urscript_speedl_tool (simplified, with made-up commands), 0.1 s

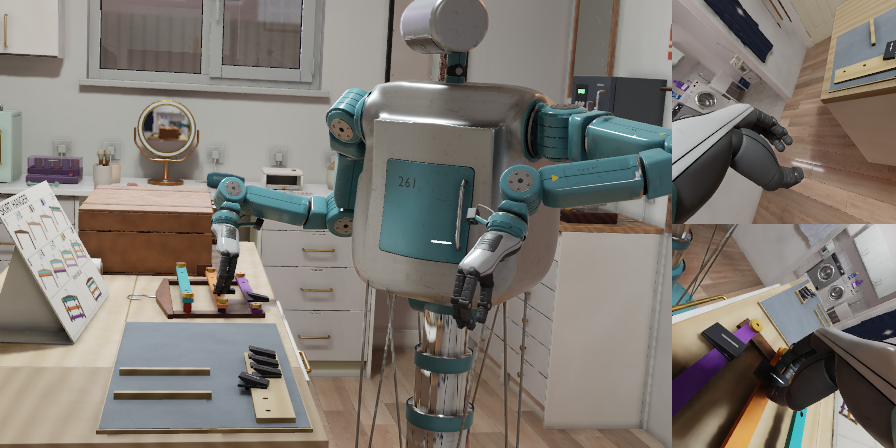R -236 473 2048, -20 98 -6, 22 -2 -98, 19, tips 15 29 124, 23 63 125, 6 63 125. L 236 358 1414, 0 100 -1, 59 0 81, 34, tips 15 -22 124, 23 -72 125, 7 -72 125. Base. Camera 530, 1 15 99, 100 -5 0

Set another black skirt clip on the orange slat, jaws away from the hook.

right: speedl(in_tool([0.001, 0.001, 0.010, 0.00, 0.00, 0.00]), a=5)
right: rq_move(245)
right: set_thumb([0.000, 0.000, 0.000])
right: set_index([0.000, 0.000, 0.000])
right: set_middle([0.000, 0.000, 0.000])
left: speedl(in_tool([0.000, 0.000, 0.000, 0.00, 0.00, 0.00]), a=5)
left: rq_move(164)
left: set_thumb([0.000, 0.000, 0.000])
left: set_index([0.000, 0.000, 0.000])
left: set_middle([0.000, 0.000, 0.000])
set_base([0.000, 0.000, 0.00])
